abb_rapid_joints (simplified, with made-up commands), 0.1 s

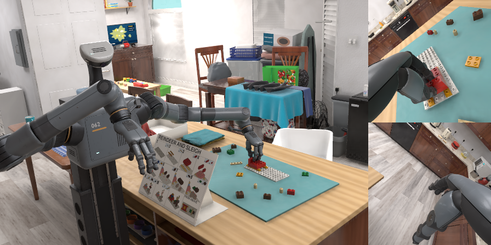R joints 75 67 -39 114 -108 97 -122, 495 -102 409, 0 0 -100, 100 0 0, 96, tips 17 -13 122, 29 106 123, 6 107 125, -18 107 121. L joints -36 56 45 65 104 -71 -67, 189 744 62, 4 -9 -100, -100 8 -5, 10, tips 16 -33 123, 25 -59 125, 6 -59 123, -14 -43 56. Torso joints 755. Base. Camera 1435 -650 862, -76 58 -30, 63 78 -8
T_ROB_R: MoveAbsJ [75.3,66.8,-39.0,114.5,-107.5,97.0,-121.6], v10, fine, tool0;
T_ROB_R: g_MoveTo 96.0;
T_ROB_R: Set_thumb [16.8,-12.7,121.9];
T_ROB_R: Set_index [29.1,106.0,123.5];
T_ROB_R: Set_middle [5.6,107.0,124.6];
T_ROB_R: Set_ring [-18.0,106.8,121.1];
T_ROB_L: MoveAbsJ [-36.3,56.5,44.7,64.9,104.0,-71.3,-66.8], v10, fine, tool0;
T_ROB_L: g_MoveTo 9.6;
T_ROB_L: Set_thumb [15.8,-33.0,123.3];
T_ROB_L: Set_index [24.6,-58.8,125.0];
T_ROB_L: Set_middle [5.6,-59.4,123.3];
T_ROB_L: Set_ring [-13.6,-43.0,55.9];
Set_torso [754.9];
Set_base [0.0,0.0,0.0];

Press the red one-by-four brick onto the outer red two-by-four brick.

T_ROB_R: MoveAbsJ [75.2,66.9,-38.9,114.6,-107.5,96.9,-121.6], v10, fine, tool0;
T_ROB_L: MoveAbsJ [-36.3,56.6,44.8,65.3,104.0,-71.3,-66.4], v20, fine, tool0;
T_ROB_L: g_MoveTo 0.0;
T_ROB_L: Set_thumb [20.7,-60.9,111.7];
T_ROB_L: Set_index [23.5,-42.5,118.5];
T_ROB_L: Set_middle [5.6,-48.7,118.0];
T_ROB_L: Set_ring [-13.4,-42.6,56.3];
